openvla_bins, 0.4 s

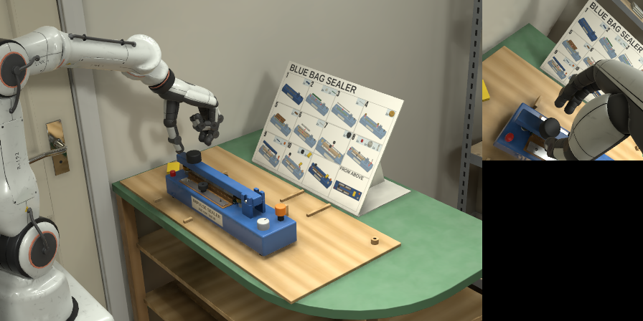R -121 -48 1896, 6 90 44, 79 -31 53, 55, tips 21 28 177, 34 105 178, 9 105 178, -14 57 94, -30 56 84. Base. Camera 960, -5 -90 -44

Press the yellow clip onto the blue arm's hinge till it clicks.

114 115 155 132 84 114 128 128 127 128 128 129 128 128 128 128 128 128 128 128 128 128 128 128 128
